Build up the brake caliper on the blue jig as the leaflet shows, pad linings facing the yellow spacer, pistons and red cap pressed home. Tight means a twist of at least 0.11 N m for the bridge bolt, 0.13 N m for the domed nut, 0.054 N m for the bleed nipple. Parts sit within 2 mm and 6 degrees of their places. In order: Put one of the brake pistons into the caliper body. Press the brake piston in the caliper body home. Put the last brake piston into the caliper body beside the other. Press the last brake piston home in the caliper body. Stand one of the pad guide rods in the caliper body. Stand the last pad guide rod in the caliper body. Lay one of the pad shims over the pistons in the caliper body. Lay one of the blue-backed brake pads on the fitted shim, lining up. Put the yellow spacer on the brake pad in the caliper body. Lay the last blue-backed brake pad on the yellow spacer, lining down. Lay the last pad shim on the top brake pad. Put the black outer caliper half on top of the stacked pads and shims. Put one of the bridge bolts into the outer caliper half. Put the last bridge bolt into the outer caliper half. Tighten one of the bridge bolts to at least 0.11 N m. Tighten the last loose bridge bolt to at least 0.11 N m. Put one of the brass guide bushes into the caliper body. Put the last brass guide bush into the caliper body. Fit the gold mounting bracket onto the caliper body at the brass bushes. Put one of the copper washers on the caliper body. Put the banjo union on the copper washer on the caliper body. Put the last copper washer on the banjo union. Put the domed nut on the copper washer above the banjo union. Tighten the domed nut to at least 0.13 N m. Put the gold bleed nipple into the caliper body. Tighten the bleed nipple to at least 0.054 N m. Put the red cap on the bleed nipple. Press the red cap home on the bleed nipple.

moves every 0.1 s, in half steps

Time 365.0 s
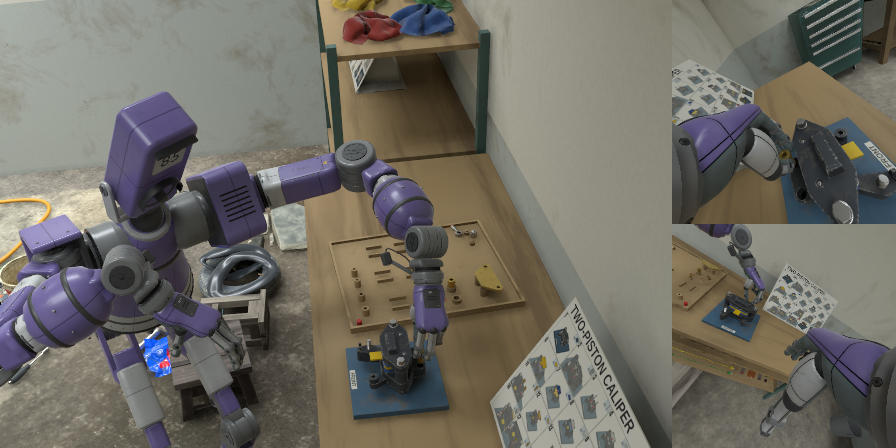C534 R424732500500600500599500486096t515488623i521606624m504606625r487607622e334716486 L522774538486599496485502599011t516466624i524443625m506439625r490457556e495715630

L500506500
hold
Lm499509496
hold
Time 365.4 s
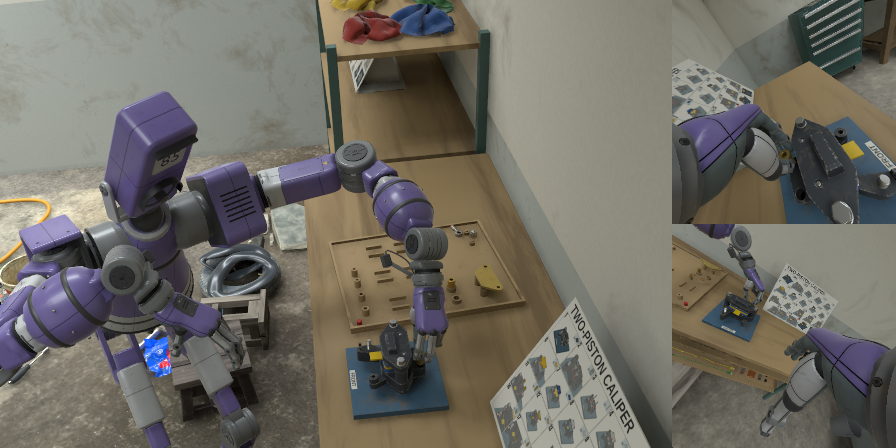C534 R424732500500600500599500486096t515488623i521606624m504606625r487607622e334716486 L522775538486599496485502599010t516466624i524443625m506439625r490457556e495716630

hold
L504500504496500519500
L511502505492500537500
L512504503493500541500
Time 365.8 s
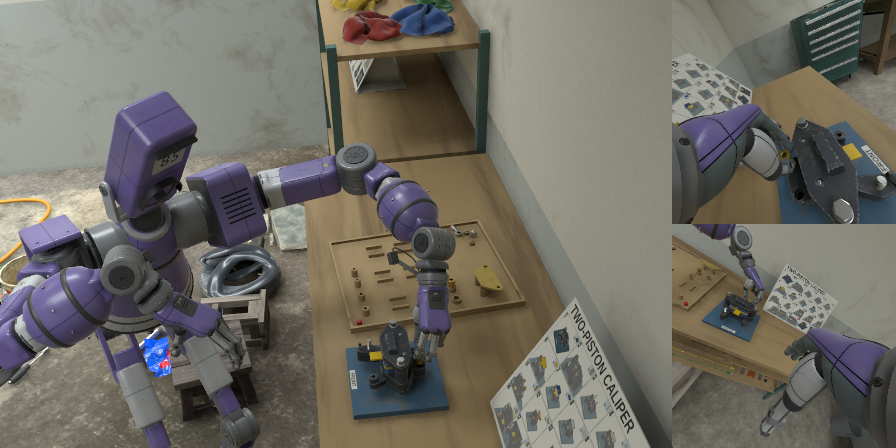C534 R424732500501600500599500486096t515488623i521606624m504606625r487607622e334716486 L522774539474596493484503599010t516466624i524443625m505440625r490457556e496717629

L508504499494500533500
L502504500498500518500
L502506502
L500506500500500500500
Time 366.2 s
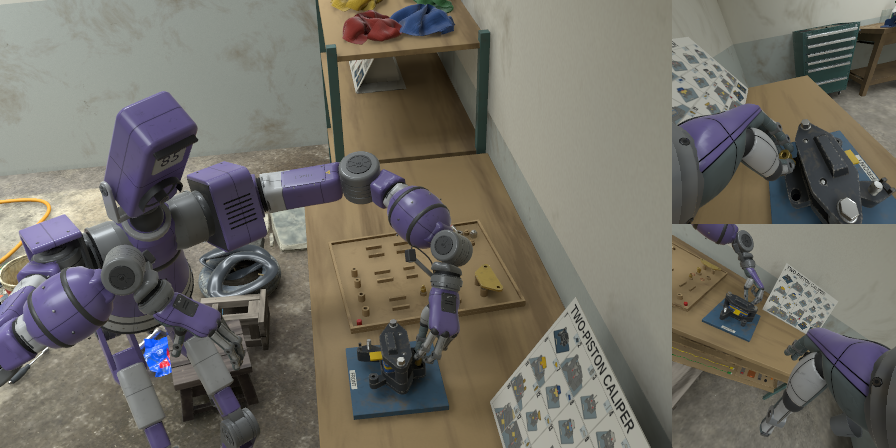C534 R424732500500600500599500486096t515488623i521606624m504606625r487607622e334716486 L523775539459591491484503599010t516466624i524443625m505440625r490457556e497720625

L502506500
L502502500500500496500
L502500500501500494500
L500500500501500492500
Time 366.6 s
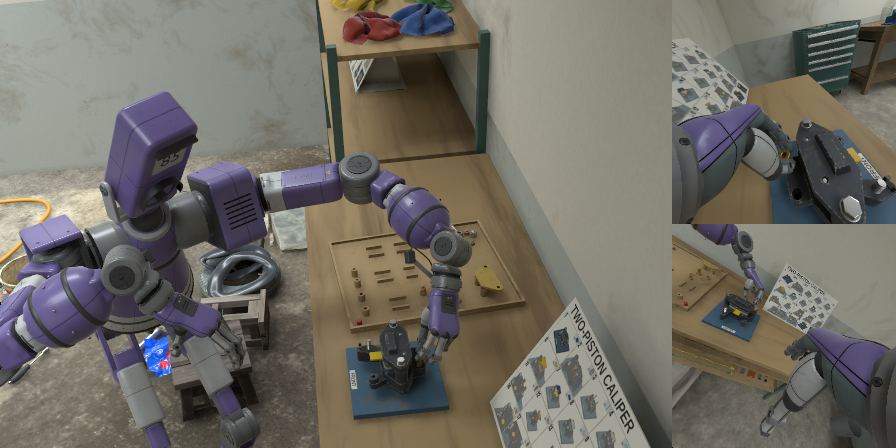C534 R424732500500600500599500486096t515488623i521606624m504606625r487607622e334716486 L523776539462592491484503599010t516466624i524443625m505440625r490457556e497720625

L500500500501500492500
L500500500499500492500
L502500500499500492500
L502500500501500492500
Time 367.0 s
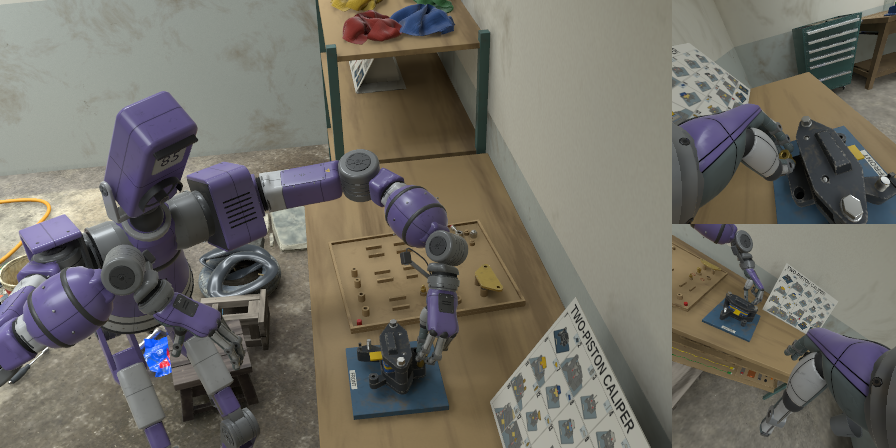C534 R424732500500600500599500486096t515488623i521606624m504606625r487607622e334716486 L523776539467594491484504599010t516466624i524443625m505440625r490457556e496719627

L500500500501500490500
L496500500501500490500
L494502501501500490500
L492502501501500490500
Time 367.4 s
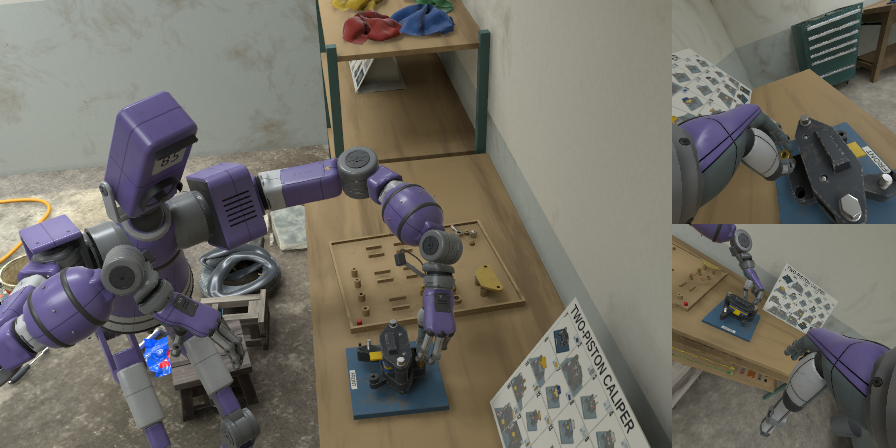C534 R424732500500600500599500486096t515488623i521606624m504606625r487607622e334716486 L523776539474596492485504599010t516466624i524443625m505440625r490457556e496718628

L492502499501500488500t501487496i498507497
L494500499501500490500
L494500501501500492500
L496500500
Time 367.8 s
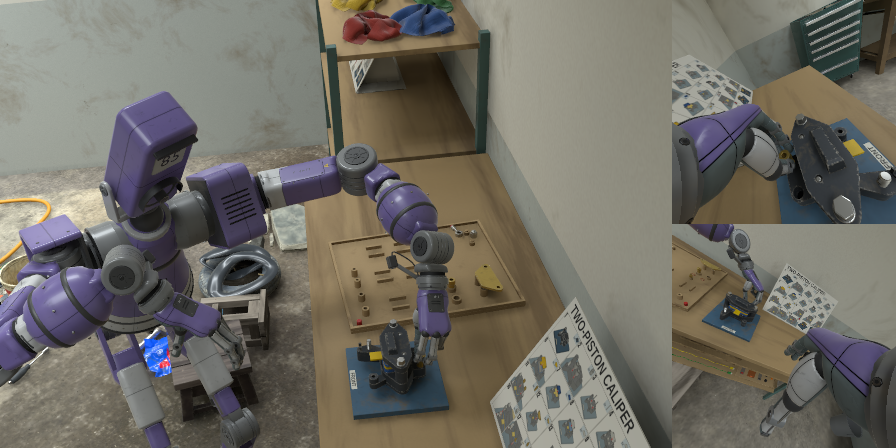C534 R424732500500600500599500486096t515488623i521606624m504606625r487607622e334716486 L522777539481598492485505599010t516467624i524443625m505440625r490457556e496717630

hold
hold
L500506500
L500514500
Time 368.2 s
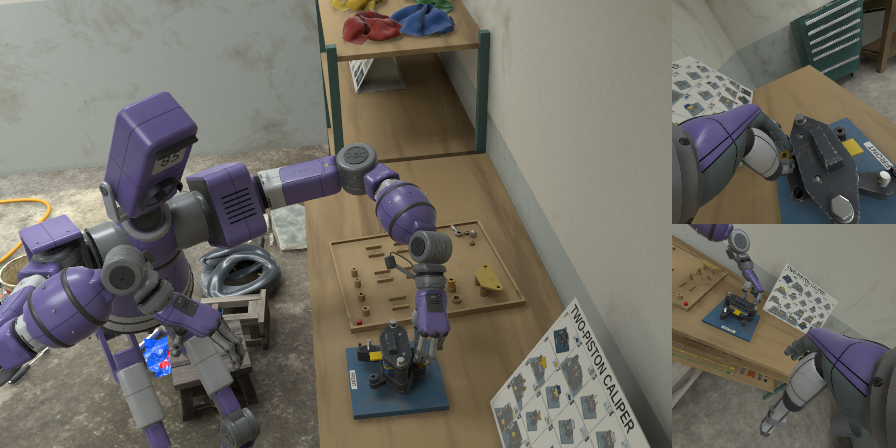C534 R424732500500600500599500486096t515488623i521606624m504606625r487607622e334716486 L522777539481598492485505599010t516467624i524443625m505440625r490457556e496718631

L500516500
L498516500
hold
hold
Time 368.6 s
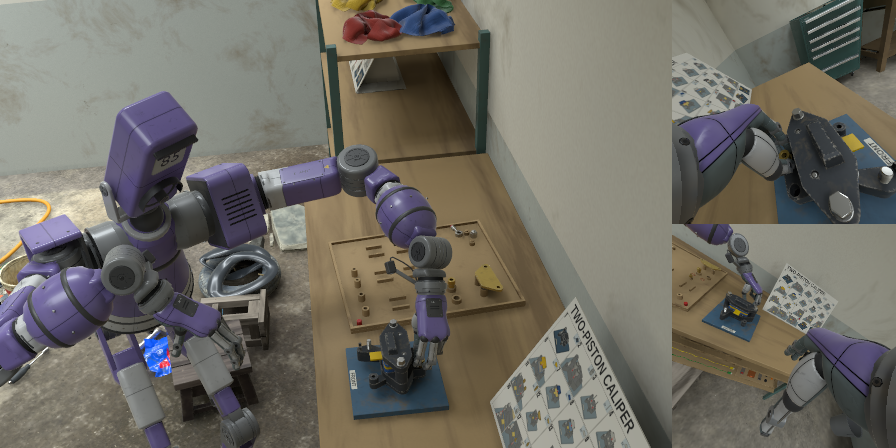C534 R424732500500600500599500486096t515488623i521606624m504606625r487607622e334716486 L522780539481598492485505599010t516467624i524443625m505440625r490457556e496718630

hold
Lt500493498i499503499m500504498
Lt500501500i500501500m500501500
Li500499500m500499500
L500496500t500502500i500499500m500498500
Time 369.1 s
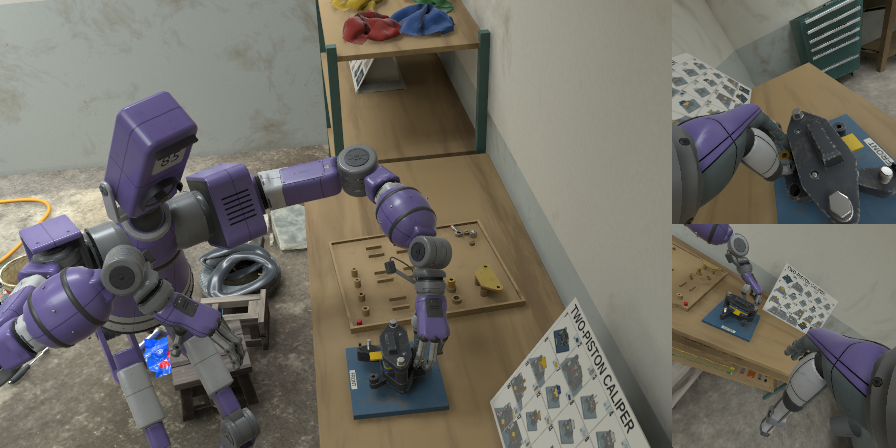C534 R424732500500600500599500486096t515488623i521606624m504606625r487607622e334716486 L522780539481598492485505599013t515468624i524442625m505439625r490457556e496718630

L500478500t500502500i500498500m500498500
L500454500t500502500i500497500m500497500
L500430502t500506500i500491500m500493500r500501504
L503424510i500491500m501494500r500503506
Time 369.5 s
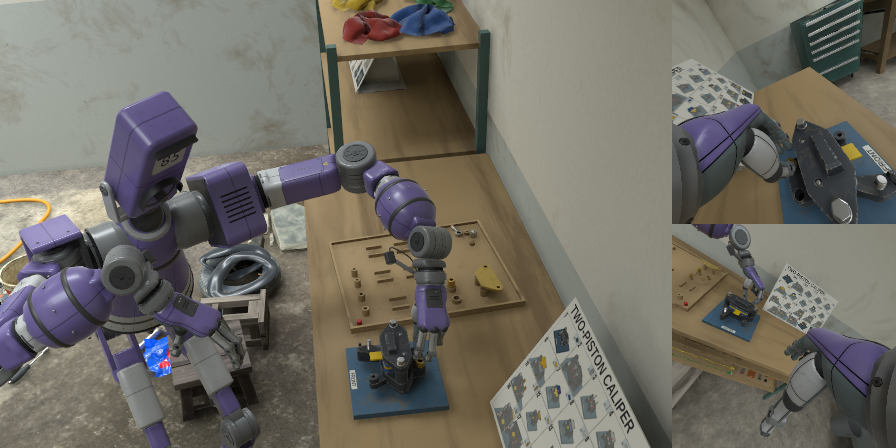C534 R424732500500600500599500486096t515488623i521606624m504606625r487607622e334716486 L522772539481598492485505599019t515471624i524438625m505435625r490457556e495716631

L509436529500498500500r500503507
L518462552500496500500r500501506
L527490575500494500500r500500504
L531512591500494502500r500500503
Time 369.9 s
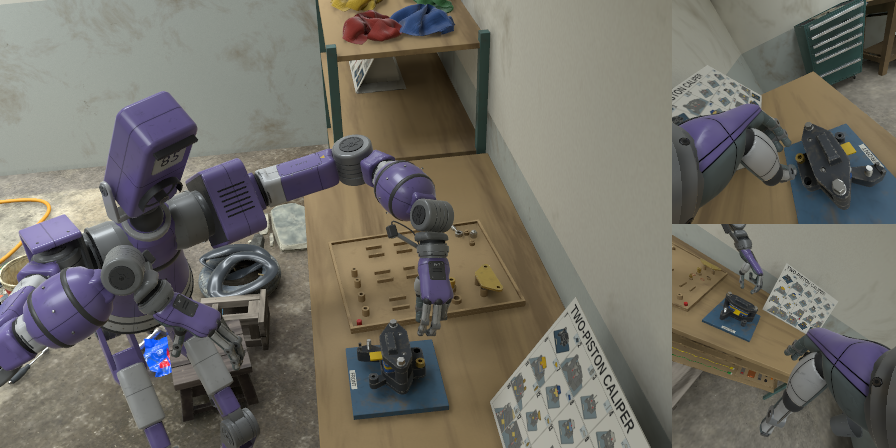C534 R424732500501600500599500486096t515488623i521606624m504606625r487607622e334716486 L525763549482598492482505598029t515475624i524431625m506431625r490460564e493716640

L532526599500494502500
L535530607500494500500r500500501
L535530607500494500500
L535528609500492500500
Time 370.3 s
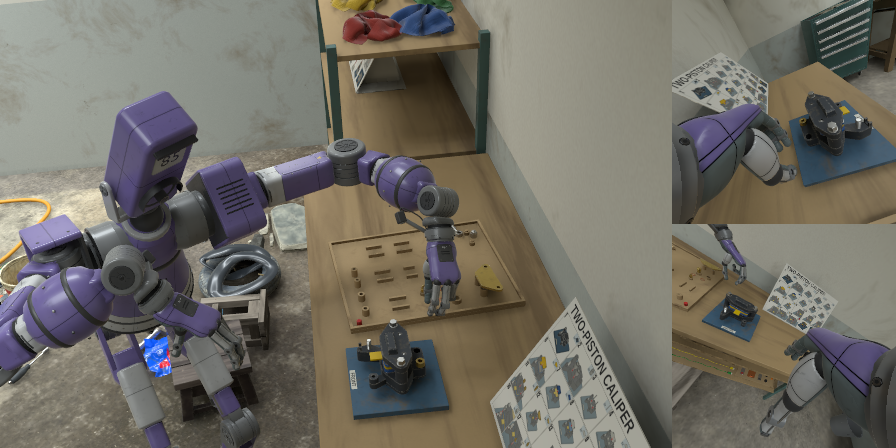C534 R424732500501600500599500486096t515488623i521606624m504606625r487607622e334716486 L532768570482598490478506597029t515475624i524431625m506431625r490460566e489725653

L535528607502492500500
L534528605502494500500
L536528605500494500500
L537528607500492500500e479520529
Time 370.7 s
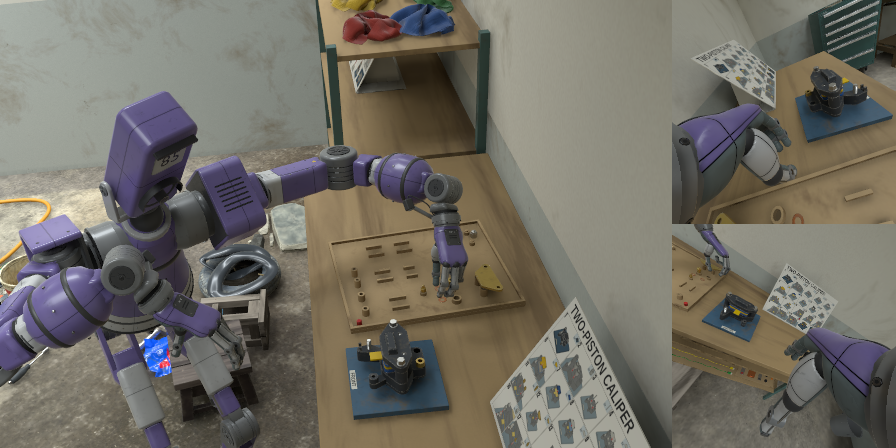C534 R424732500501600500599500486096t515488623i521606624m504606625r487607622e334716486 L539774592482598489473506596029t515475624i524431625m506431625r490460566e483734662

L535528607502492502500e480514522
L532526599502494502500
L527520577500496500500
L519516556500496500500
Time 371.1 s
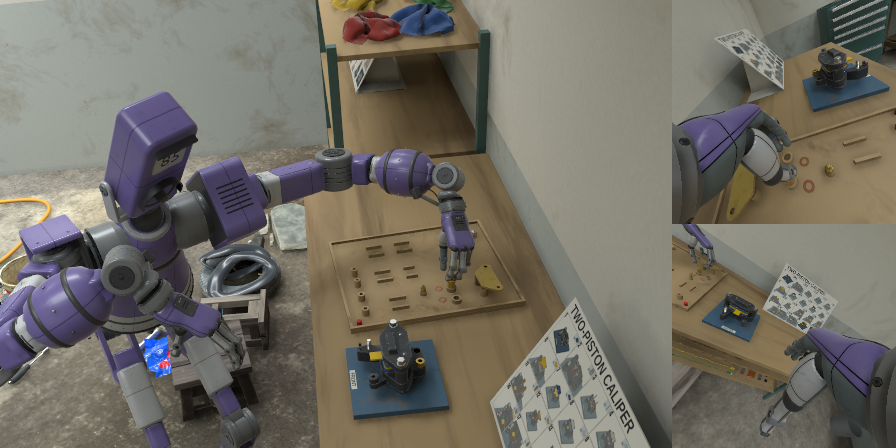C534 R424732500501600500599500486096t515488623i521606624m504606625r487607622e334716486 L545779612482598488468506595029t515475624i524431625m506431625r490460566e480737665

L509508529
L506504513
hold
L502502502
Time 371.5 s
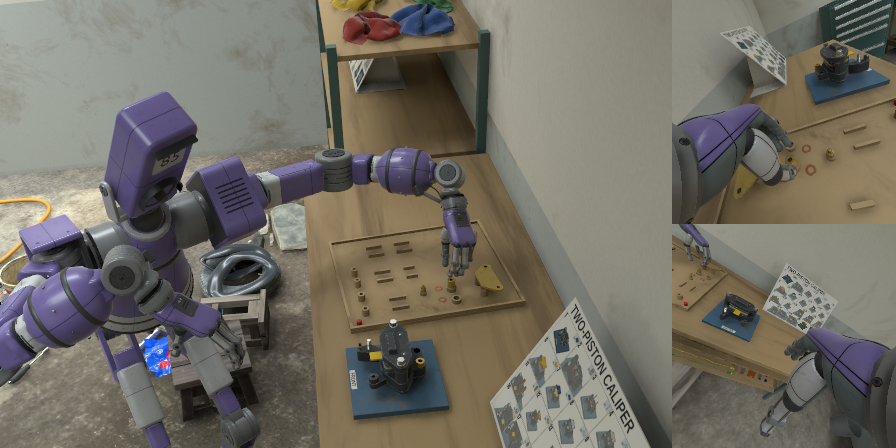C534 R424732500500600500599500486096t515488623i521606624m504606625r487607622e334716486 L547781616482598488467506594029t515475624i524431625m506431625r490460566e480737665

L500500500
hold
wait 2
L503508492
L504518485
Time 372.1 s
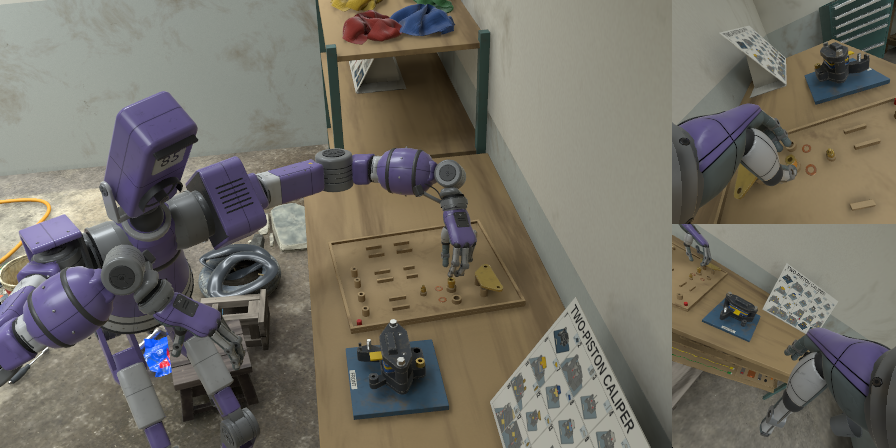C534 R424732500500600500599500486096t515488623i521606624m504606625r487607622e334716486 L547781616482598488467505594029t515475624i524431625m506431625r490460566e480737665

L505524487
L502526496
L500526502
L500526502
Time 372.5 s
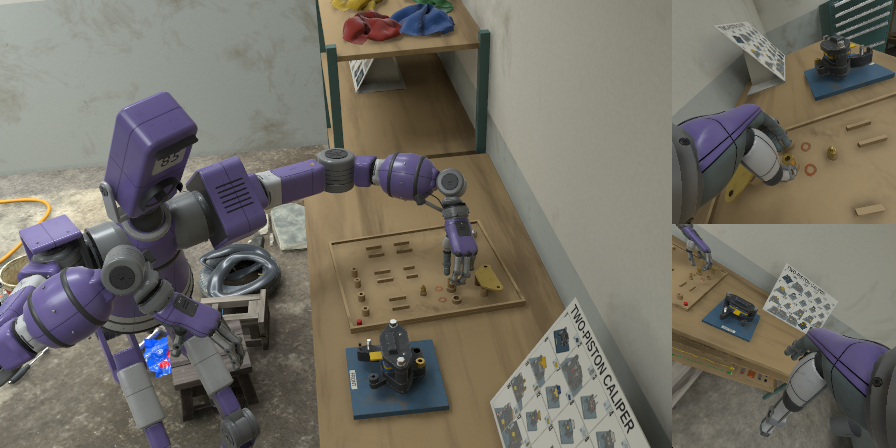C534 R424732500500600500599500486096t515488623i521606624m504606625r487607622e334716486 L548786614482598488467505594029t515475624i524431625m506431625r490460566e481736664

L500516500
hold
hold
hold
Lt500496500i500505500m500505500
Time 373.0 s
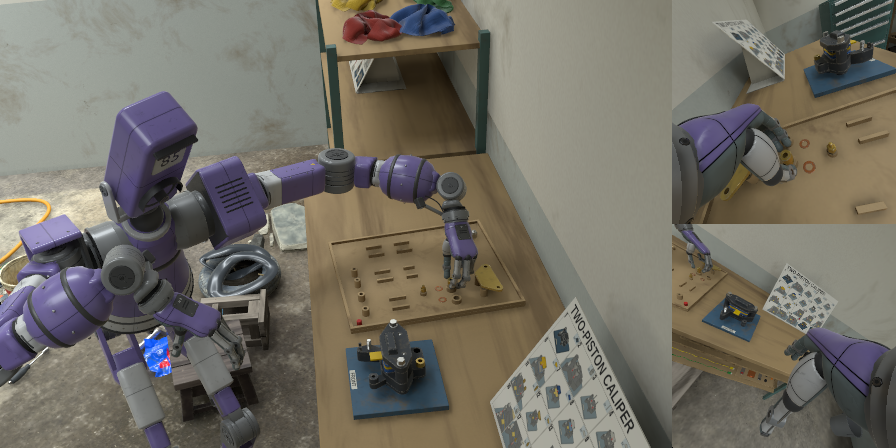C534 R424732500500600500599500486096t515488623i521606624m504606625r487607622e334716486 L548788614482598488467505594029t515475624i524431625m506431625r490460566e481737664

hold
Lm500505500
Lt500497501i500505500m500505500
Li500505500m500505500
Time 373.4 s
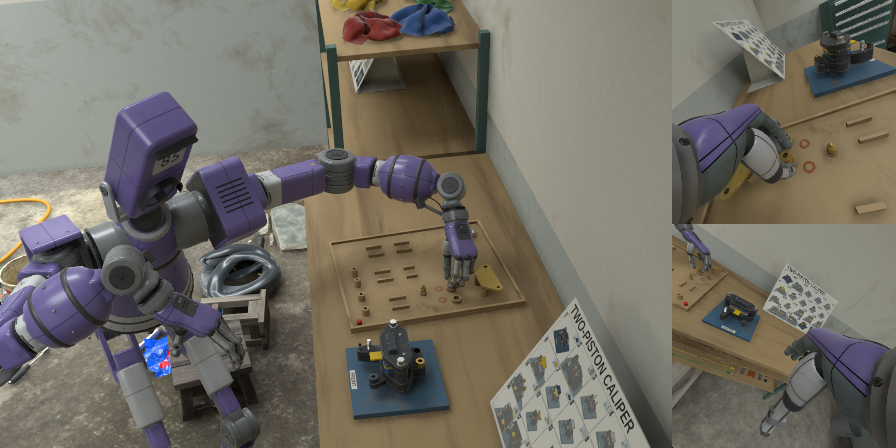C534 R424732500500600500599500486096t515488623i521606624m504606625r487607622e334716486 L548788614482598488467505594020t515471624i524437625m506437625r490460566e481737664

Lt500497500i500505500m500505500
Lt500495500i500505500m500505500
Lt500494500i500505500m500501500
Lt500499500i500501500m500501500
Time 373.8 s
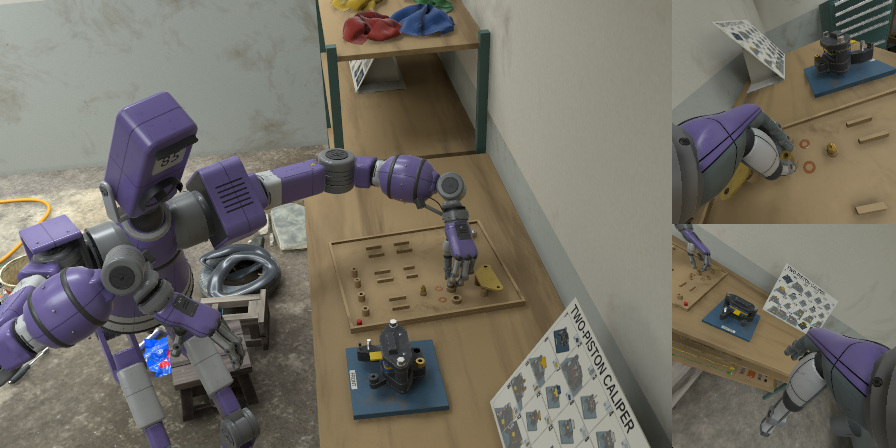C534 R424732500500600500599500486096t515488623i521606624m504606625r487607622e334716486 L548788614482598488467506594013t515469625i524442626m506440626r490460566e481737664

Lt500493498i499503499m500504498r500500499
Lt501488495i498505497m500508496r500500497
Lt501488496m500507497
L500496500t501488496i499506498m499508497r500500497
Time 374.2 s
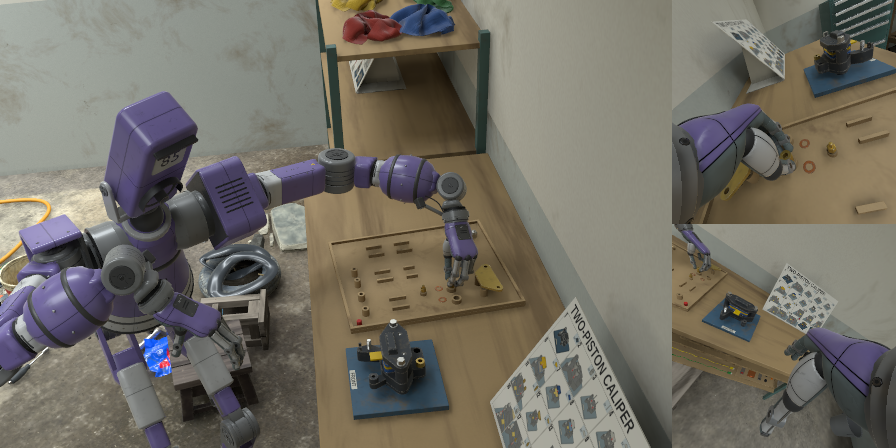C534 R424732500500600500599500486096t515488623i521606624m504606625r487607622e334716486 L548788614482598488467505594011t516468624i523442625m507441625r490460564e481737664

L500486500r500500497
L500478500
L500474500r500500497
L500476500t500487496i499506498r500499497
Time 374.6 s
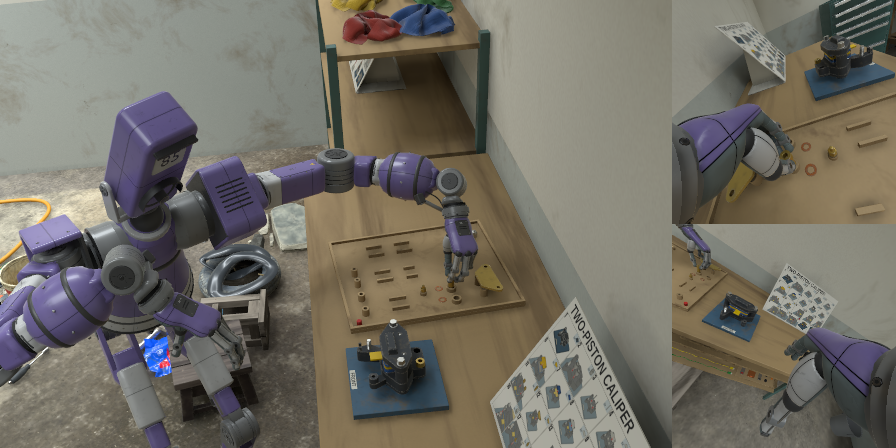C534 R424732500500600500599500486096t515488623i521606624m504606625r487607622e334716486 L548785614482598488467505594011t516468624i524443625m506441626r490460561e481737664

L500484500t500485496i499507498m500508497
L500492500t501484495m500509496r500499497
Lt501483495i498507498r500499498
Lt500488497i498505498m500507497r500499498
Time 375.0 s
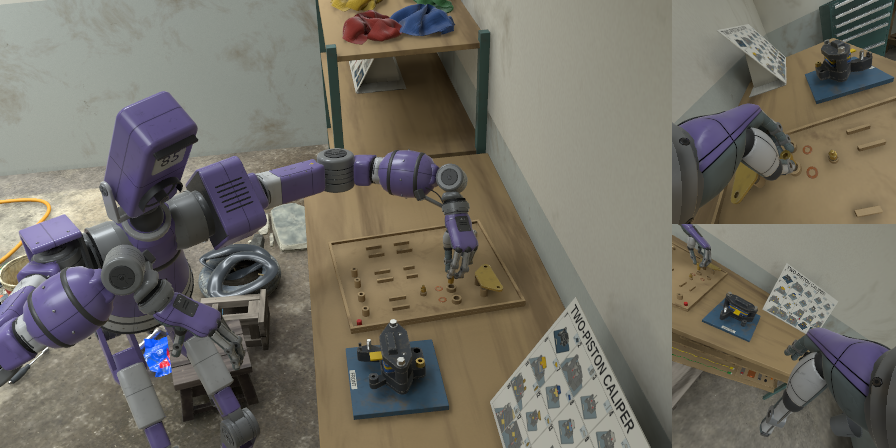C534 R424732500500600500599500486096t515488623i521606624m504606625r487607622e334716486 L548782614482598488467505594010t516468624i524443625m506441626r490459557e481736664

Lr500499499
Lr500499499
hold
hold
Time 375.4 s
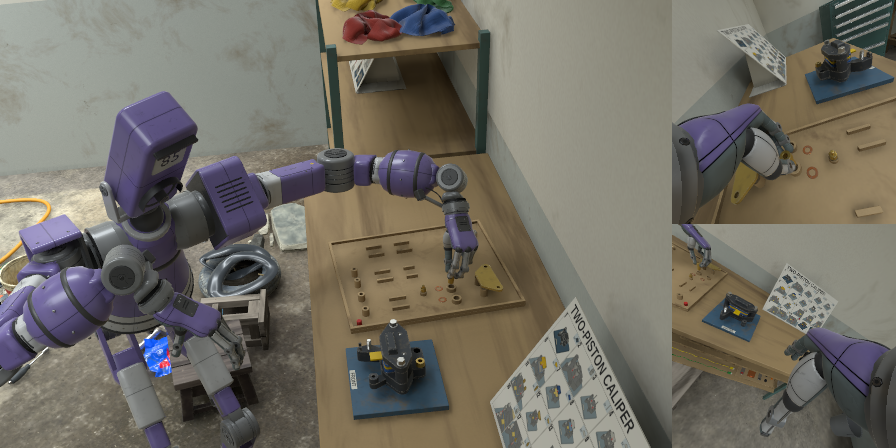C534 R424732500500600500599500486096t515488623i521606624m504606625r487607622e334716486 L548782614482598488467505594011t515468625i524443625m506441626r490457556e481736664

L492496481502502500500
L483492458502504500500
L472486431502506500500
L464484414504506500500
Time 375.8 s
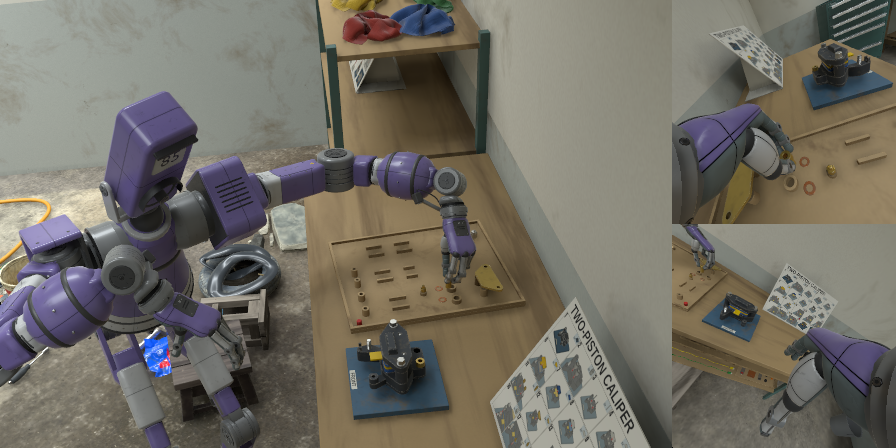C534 R424732500500600500599500486096t515488623i521606624m504606625r487607622e334716486 L545781607482598490470504595011t515468625i524443625m506441626r490457556e481736664

L460482402504508500500
L458482398502508498500t501487496
L458480400502508498500t501486495m500508496
L458482400502508500500t501484495i499506498m499509496
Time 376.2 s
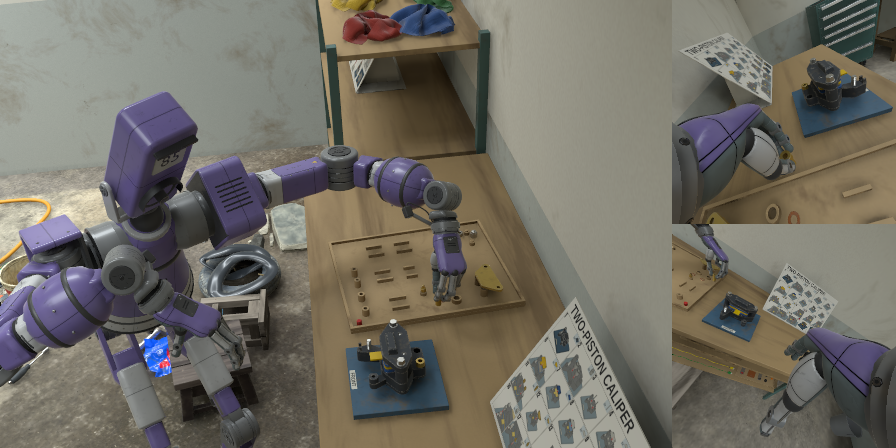C534 R424732500500600500599500486096t515488623i521606624m504606625r487607622e334716486 L536777586483598494475502597011t515468625i524443625m506441626r490457556e485732660

L458480398502508500500t501483495i499507498m499510496
L458482398504508500500
L460482400504508498500
L460482402502508498500i498508497e526462443
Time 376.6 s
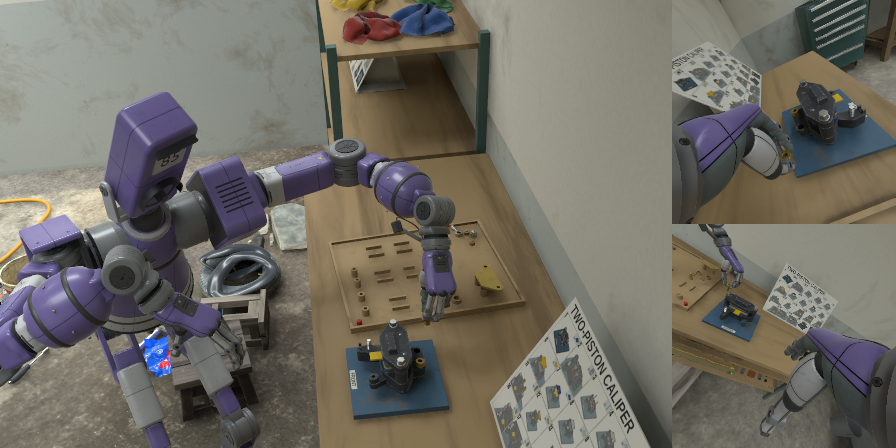C534 R424732500500600500599500486096t515488623i521606624m504606625r487607622e334716486 L528774565483599498481499598010t515467625i524443626m506441626r490457556e490723650

L464486414
L470492433500504500500
L481502454500504500500
L489514475t501488496i499505498m500507496
